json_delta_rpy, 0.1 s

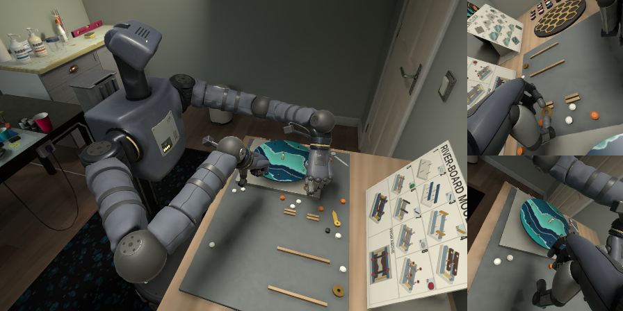R 435 -34 130, 0 1 -100, 33 94 0, 28, tips 16 17 107, 16 77 108, 6 44 74, -10 40 66, -21 39 60. L 615 8 92, -9 -2 -100, -23 97 0, 8, tips 18 -31 107, 18 -62 109, 6 -45 63, -10 -43 56, -22 -42 51. Base. Camera 609 -623 742, -28 72 -64, 95 32 -5

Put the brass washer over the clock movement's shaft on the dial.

{"left": {"position": {"x": -12.2, "y": 19.0, "z": 0.9}, "rotation": {"roll": -0.1, "pitch": 0.0, "yaw": 0.9}, "grip": 0.00, "middle": {"middle_x": 0.0, "middle_y": 0.0, "middle_z": 1.1}, "ring": {"ring_x": 0.1, "ring_y": 0.8, "ring_z": 1.2}}}
